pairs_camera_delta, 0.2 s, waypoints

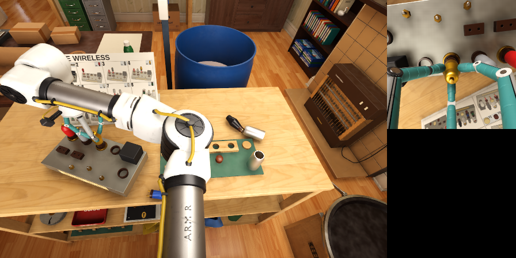R -356 24 654, -5 59 81, -57 -68 46, 24, tips 0 -18 198, 16 10 199, -16 9 199. Base. Camera 674, 4 -60 -80

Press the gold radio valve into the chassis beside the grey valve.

position x=-1 y=+8 z=+11 rotation rx=-0.5 ry=+0.1 rz=-0.6 grip=-14 thumb thumb_x=+0 thumb_y=+19 thumb_z=-6 index index_x=-27 index_y=-17 index_z=-13 middle middle_x=+26 middle_y=-15 middle_z=-12 | base forward=+0 left=+0 turn_left=+0.0
